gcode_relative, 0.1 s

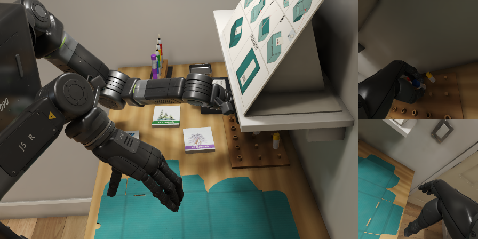R 408 -201 261, 0 0 -100, 100 0 0, 96, tips 15 -12 123, 21 106 124, 4 106 125, -13 107 122, -28 104 102. L 592 295 84, 30 12 -95, -76 -57 -31, 9, tips 15 -34 124, 24 -58 125, 6 -58 125, -10 -43 56, -22 -42 51. Base. Camera 597 -794 807, -17 83 -54, 99 17 -5

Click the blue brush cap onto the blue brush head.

T1 G91 G1 X-0.3 Y0.3 Z0.2
T2 G91 G1 X-17.3 Y13.8 Z6.4 A-1.2 B-0.3 C1.2 S0.0
